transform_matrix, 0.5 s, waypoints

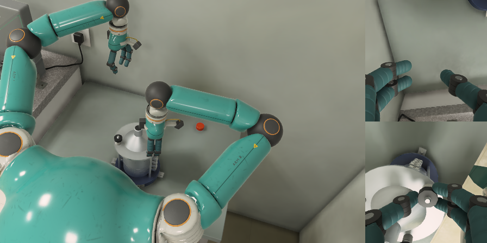R 322 -56 200, 1 4 -100, -88 -48 -3, 16, tips 0 -17 145, 12 16 146, -12 17 147. L 561 186 264, 0 0 -100, -100 9 0, 37, tips 0 28 146, 12 -27 146, -12 -26 146. Base. Camera -238 -270 999, 65 15 -74, 35 -93 12
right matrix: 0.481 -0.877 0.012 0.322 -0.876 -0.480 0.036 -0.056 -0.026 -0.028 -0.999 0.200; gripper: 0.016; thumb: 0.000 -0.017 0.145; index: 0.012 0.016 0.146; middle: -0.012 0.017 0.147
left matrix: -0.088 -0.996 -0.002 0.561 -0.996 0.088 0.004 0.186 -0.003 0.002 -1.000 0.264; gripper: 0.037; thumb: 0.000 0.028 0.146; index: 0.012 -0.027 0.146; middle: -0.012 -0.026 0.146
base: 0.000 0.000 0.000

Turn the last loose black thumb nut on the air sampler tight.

right matrix: -0.595 -0.803 0.017 0.322 -0.803 0.595 0.035 -0.058 -0.038 0.008 -0.999 0.201; gripper: 0.001; thumb: 0.000 0.009 0.133; index: 0.012 -0.003 0.138; middle: -0.012 -0.005 0.137
left matrix: -0.088 -0.996 -0.002 0.560 -0.996 0.088 0.004 0.186 -0.004 0.002 -1.000 0.264; thumb: 0.000 0.027 0.146; middle: -0.012 -0.027 0.146
